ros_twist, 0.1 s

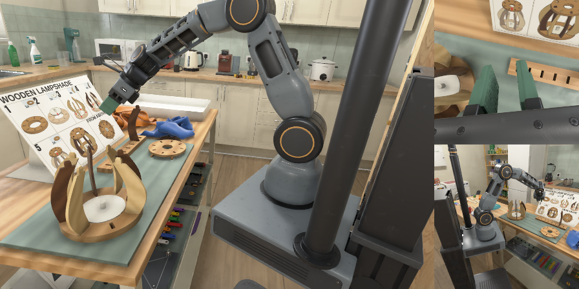R 604 172 235, 43 50 -75, 75 -66 -1, 26. Base. Camera -100 600 466, 51 -76 -41, -81 -58 6

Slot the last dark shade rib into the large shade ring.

twist: {linear: {x: 0.122, y: -0.185, z: 0.003}, angular: {x: 0.00, y: 0.01, z: -0.38}}
gripper: {position: 0.026}
cmd_vel: {linear: {x: 0.000, y: 0.000}, angular: {z: 0.00}}
